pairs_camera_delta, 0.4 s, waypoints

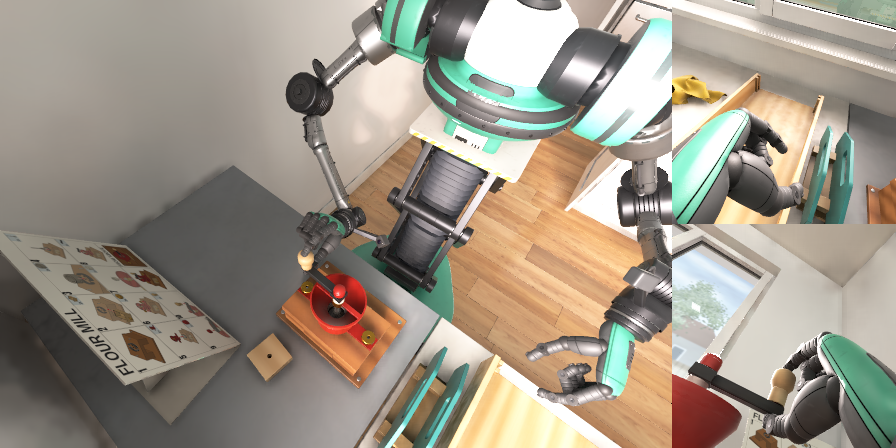R -54 68 630, -52 68 -51, 1 -59 -81, 33, tips 14 13 124, 14 79 125, 7 43 70, -10 40 62, -21 39 56. L 329 241 527, -74 36 56, 2 -82 57, 24, tips 15 -20 124, 15 -74 125, 6 -43 74, -10 -40 66, -22 -39 60. Base. Camera 775, 5 -57 -82

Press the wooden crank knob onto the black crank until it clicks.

R: position x=+0 y=-1 z=-1 rotation rx=+0.0 ry=-0.2 rz=-0.3 grip=-15 thumb thumb_x=+5 thumb_y=+45 thumb_z=-15 index index_x=+6 index_y=-42 index_z=-16 middle middle_x=+0 middle_y=+0 middle_z=-4 ring ring_x=+0 ring_y=+0 ring_z=-3 little little_x=+0 little_y=+1 little_z=-3 | L: position x=+0 y=+0 z=+0 grip=+1 thumb thumb_x=+0 thumb_y=+0 thumb_z=+0 index index_x=+0 index_y=+0 index_z=+0 middle middle_x=+0 middle_y=+0 middle_z=-1 ring ring_x=+0 ring_y=+1 ring_z=+0 little little_x=+0 little_y=+0 little_z=+0 | base forward=+0 left=+0 turn_left=+0.0
